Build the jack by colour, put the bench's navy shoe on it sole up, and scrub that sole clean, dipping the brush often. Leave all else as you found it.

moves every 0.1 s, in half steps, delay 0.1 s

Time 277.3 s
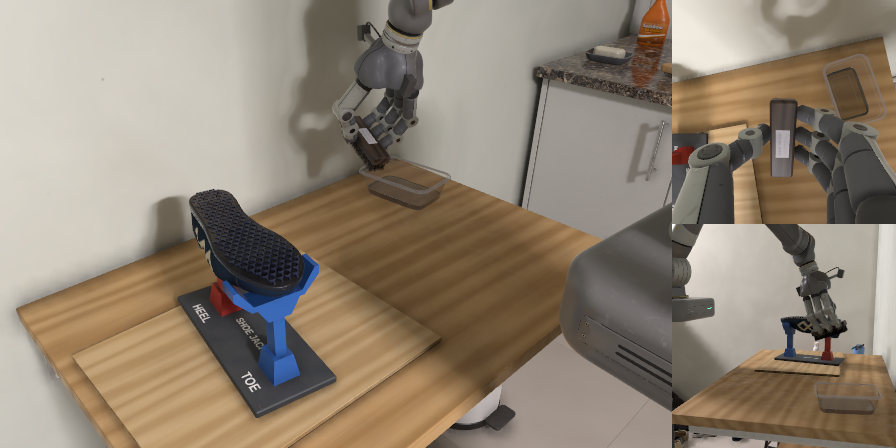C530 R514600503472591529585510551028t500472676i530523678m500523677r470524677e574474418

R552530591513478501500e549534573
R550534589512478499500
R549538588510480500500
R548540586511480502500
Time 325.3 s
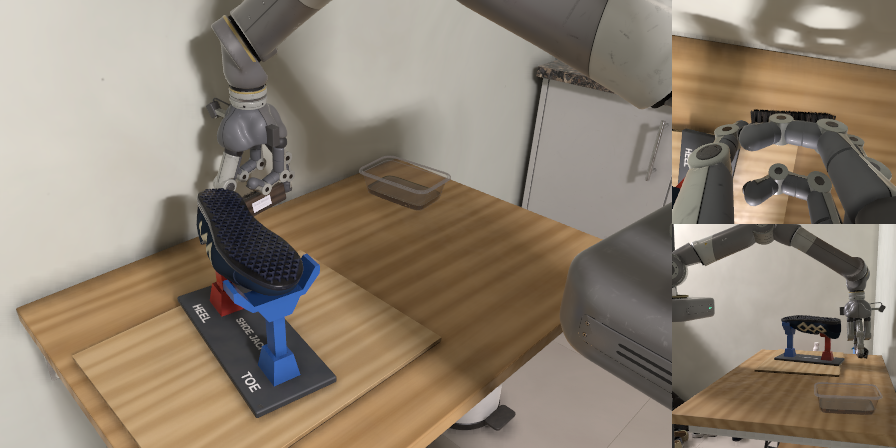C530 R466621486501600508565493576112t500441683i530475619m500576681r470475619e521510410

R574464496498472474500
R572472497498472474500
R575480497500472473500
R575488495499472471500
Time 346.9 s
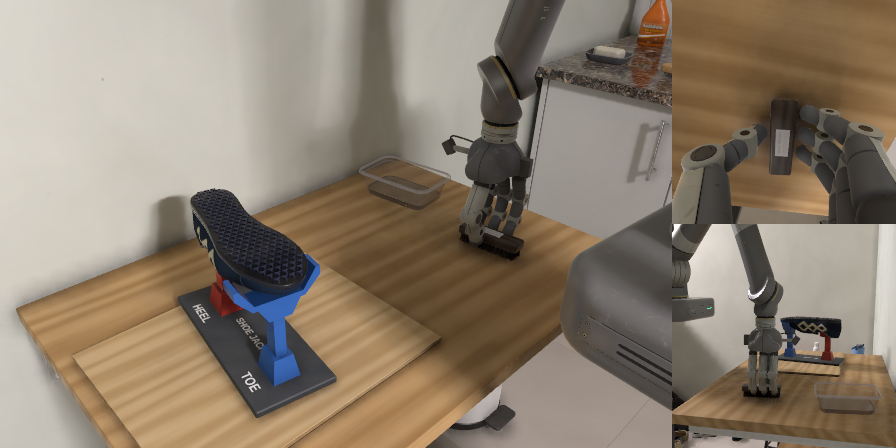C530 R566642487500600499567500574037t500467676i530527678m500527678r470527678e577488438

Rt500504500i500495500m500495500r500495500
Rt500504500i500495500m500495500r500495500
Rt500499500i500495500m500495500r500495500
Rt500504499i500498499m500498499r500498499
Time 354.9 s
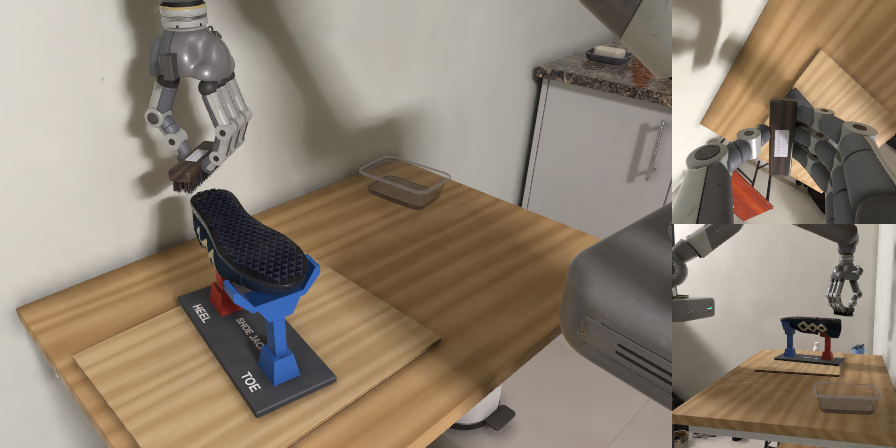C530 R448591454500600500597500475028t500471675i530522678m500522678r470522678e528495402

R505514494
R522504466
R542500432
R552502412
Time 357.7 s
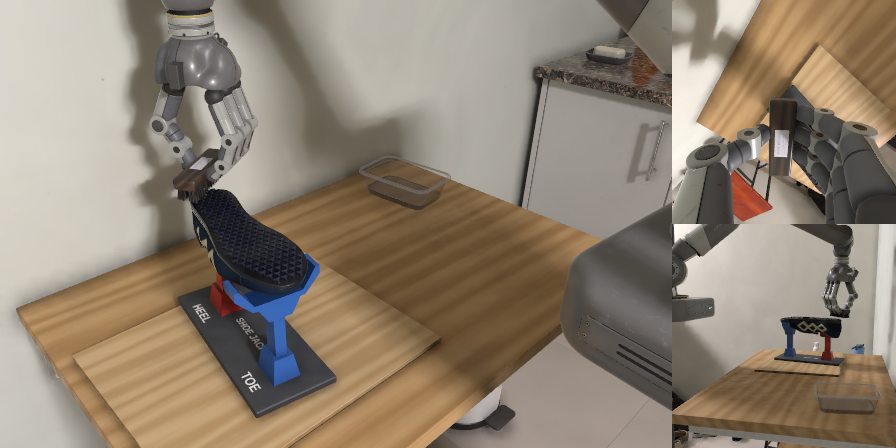C530 R449591453499600500597501475028t500471675i530522678m500522678r470522677e529493402

R504512495
R522506469498500501500
R532502452
R533502446
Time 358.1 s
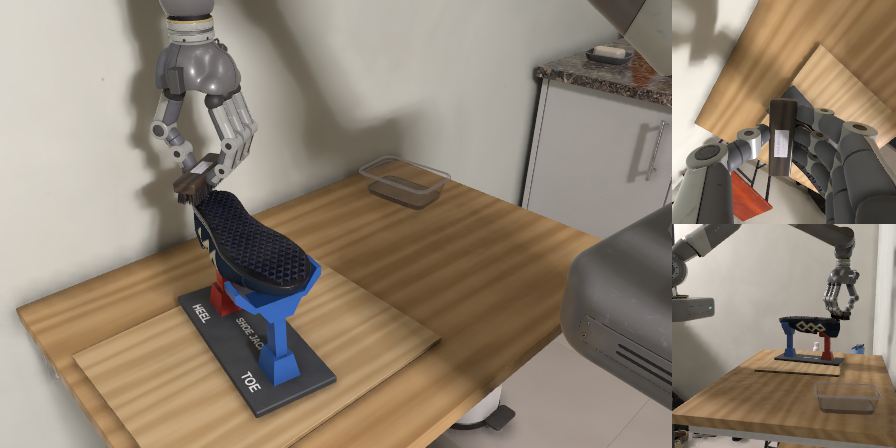C530 R452592448499600499597500475028t500471675i530522678m500522678r470522677e531490399

R523498461502500499500
R502490499503500500500
R479484535503500500500
R464492556
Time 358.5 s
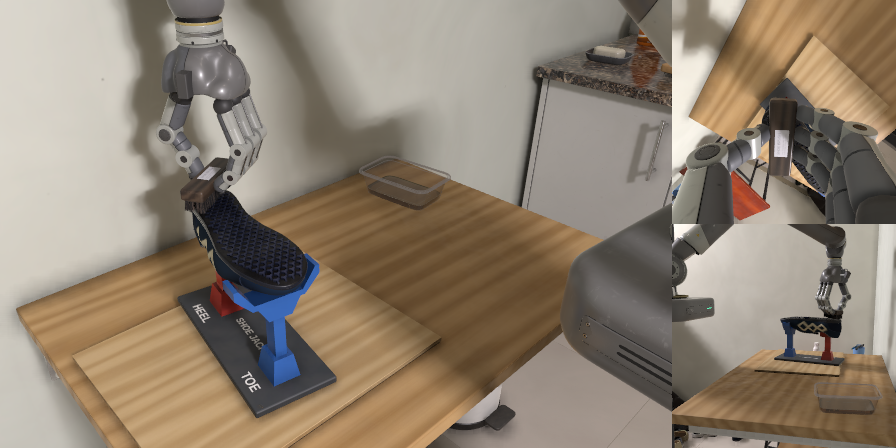C530 R452590447499600501597501475028t500471675i530522678m500522678r470522677e532488397

R467506549
R483514525497500500500
R505512494497500500500
R526506461
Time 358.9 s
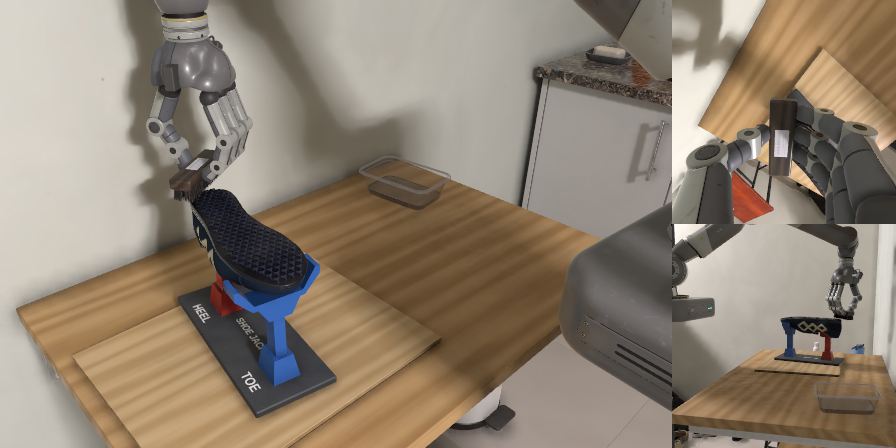C530 R449593452500600500597500475028t500471675i530522678m500522678r470522677e528494402

R538502440
R540502433
R533502444m500487495r500488497
R519502469499500498500
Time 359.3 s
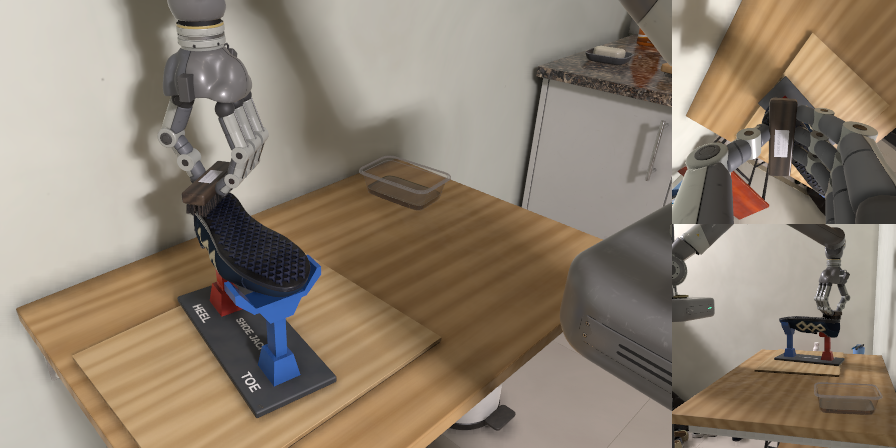C530 R456592440499600500597501475028t500471675i530522678m500522678r470522677e535484394

hold
R500504500
hold
hold
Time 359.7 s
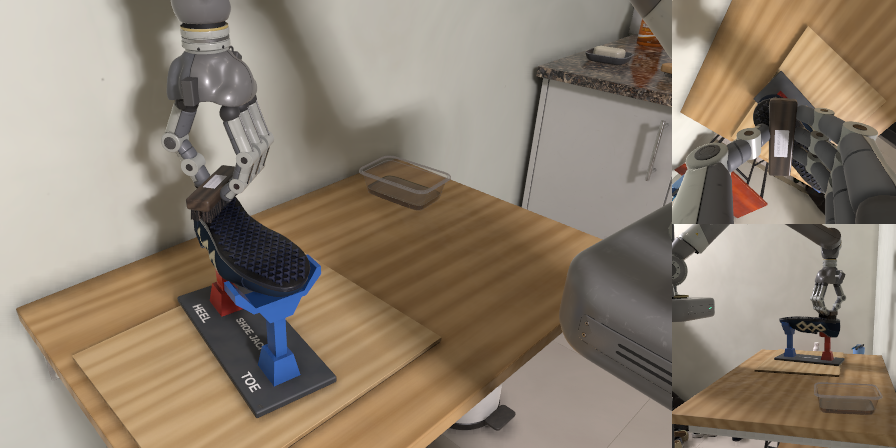C530 R457592439500600499597500475028t500471675i530522678m500522678r470522678e535484394

hold
R498500504
R488492524503500500500e495510516
R474484549504500502500
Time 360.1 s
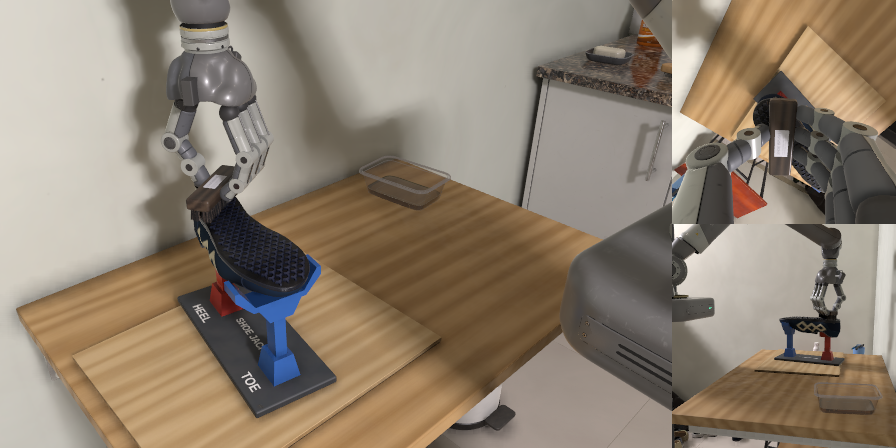C530 R456592441500600500597500475028t500471675i530522678m500522678r470522678e535485395

R460488567
R456502569
R472512543497500500500
R496514508497500500500
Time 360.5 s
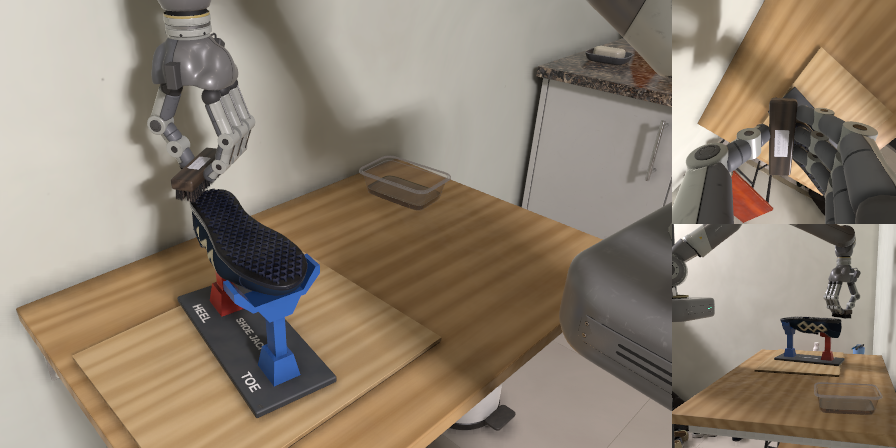C530 R448592453500600500597500475028t500471675i530522678m500522678r470522678e528494403

R517506475
R530502456
R534504448
R529502452
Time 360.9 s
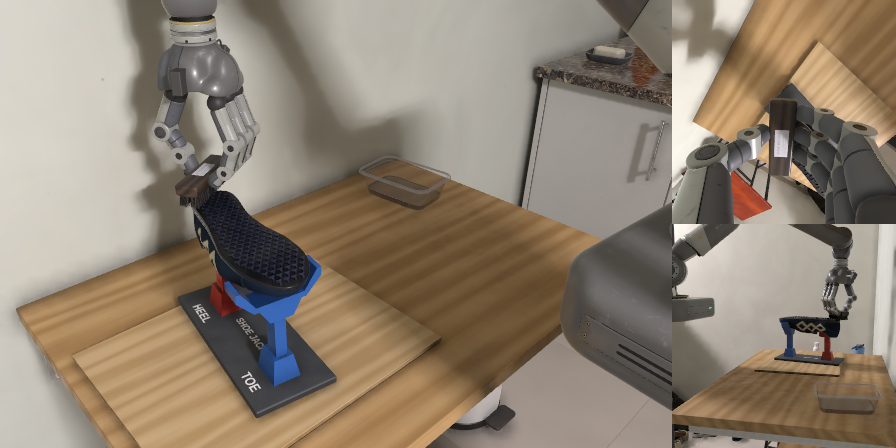C530 R453592446499600499597501475028t500471675i530522678m500522677r470522678e532488398

R509492486502500499500
R485486523503500500500
R468490551
R464502556
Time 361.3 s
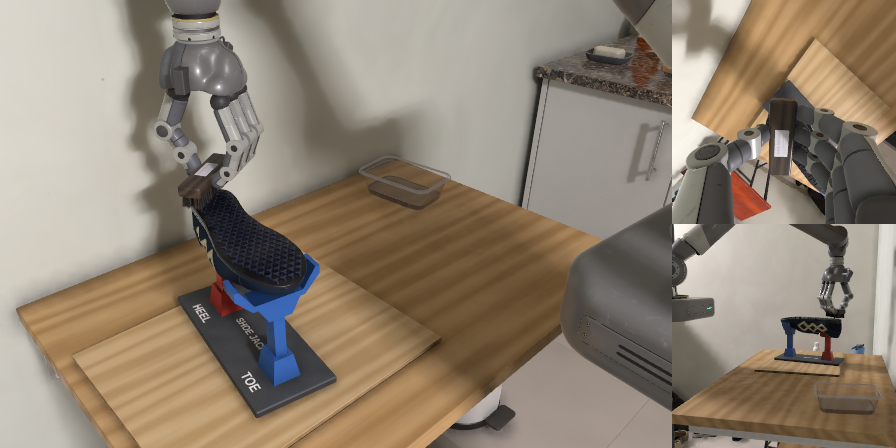C530 R451590449499600501597501475028t500471675i530522678m500522678r470522678e531490399

R478510534499500498500
R498514504497500500500
R517508475
R531502458500500500500
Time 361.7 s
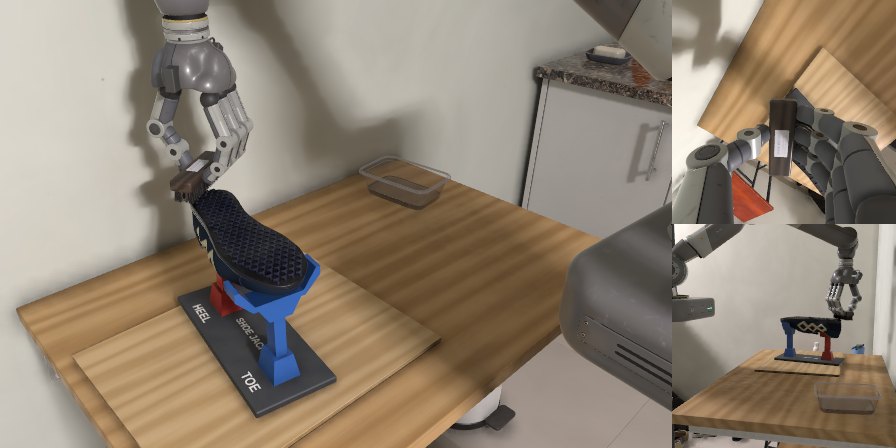C530 R449592451500600499597500475028t500471675i530522678m500522677r470522678e529493401

R533504446
R528502450
R509492486
R486486525503500500500
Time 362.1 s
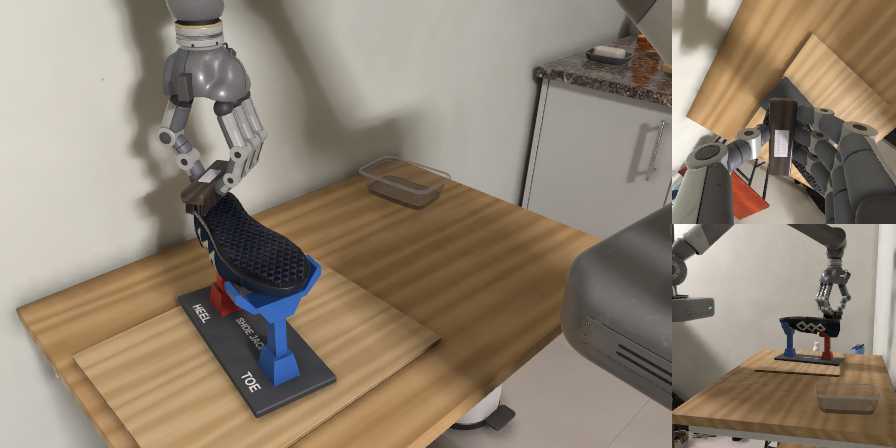C530 R454592443500600500597500475028t500471675i530522678m500522678r470522678e533486396

R467490554
R464502556
R478510534
R498514504497500500500
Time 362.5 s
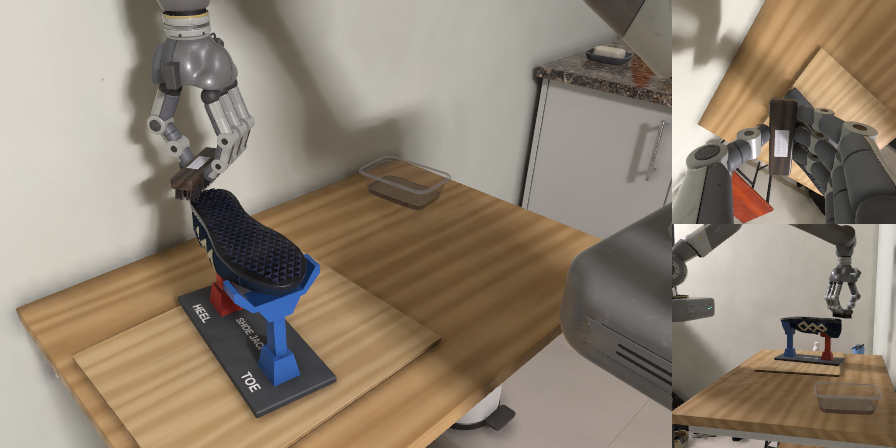C530 R448592453500600501597500475028t500471675i530522678m500522678r470522678e528494402

R517508475
R531502458
R534504445e531456475
R529502452
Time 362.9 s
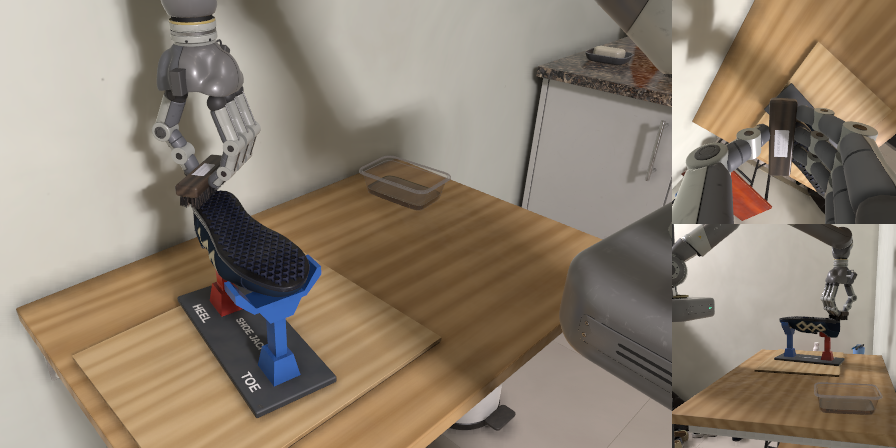C530 R453592446500600500597500475028t500471675i530522678m500522677r470522678e532488398

R508492487
R484484526503498500500
R468490551
R464502556
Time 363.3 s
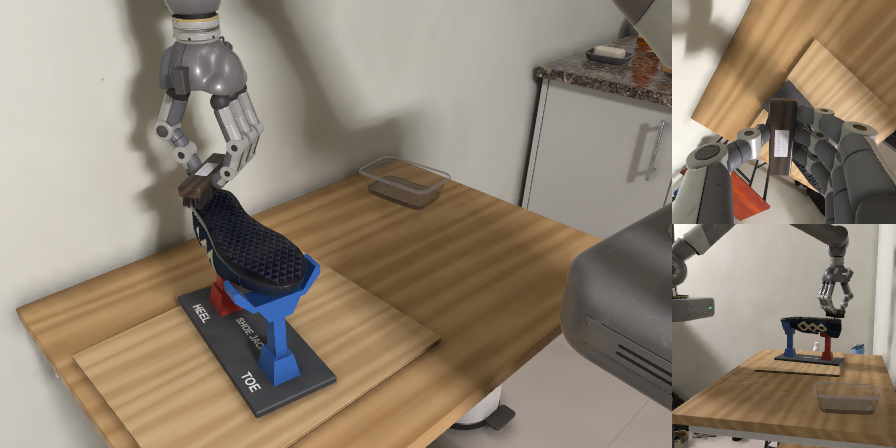C530 R451590449499600501597501476028t500471675i530522678m500522677r470522678e531490399

R477512537
R496514505497500500500
R518506474
R531504458
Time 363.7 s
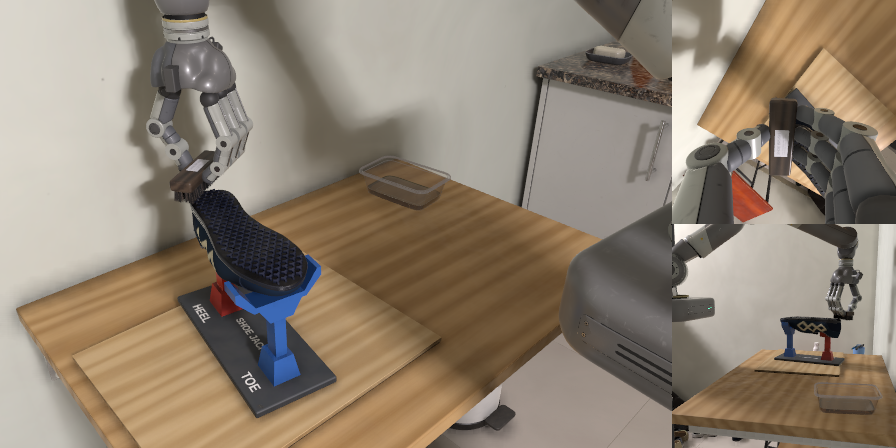C530 R449592451500600500597500476028t500471675i530522678m500522677r470522678e529493402

R534504445
R529500449
R509492486502500499500
R484486526503500500500t500522493r500487495
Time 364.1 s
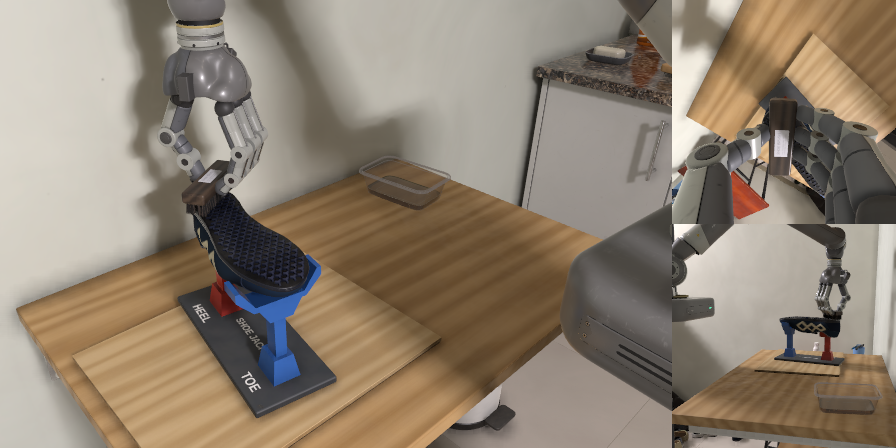C530 R454592443499600500597501476028t500471675i530522678m500522677r470522678e534486396

R467490554
R464502556
R476512532497500500500
R497514502497500500500
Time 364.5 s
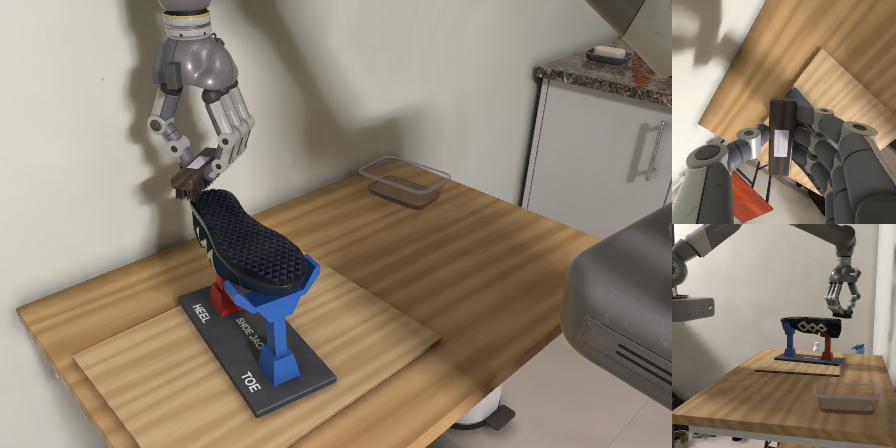C530 R448592453500600500597500476028t500470675i530522678m500522677r470522678e528494402

R520506470
R537502446500500500500
R540502433
R537502436
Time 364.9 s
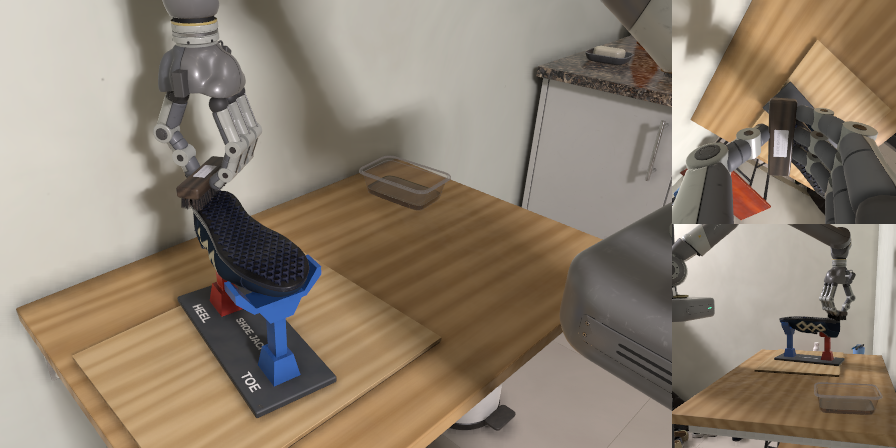C530 R454592444499600500597500475028t500470675i530522678m500522677r470521677e533487397

R522502459
R508502487
hold
R501502502
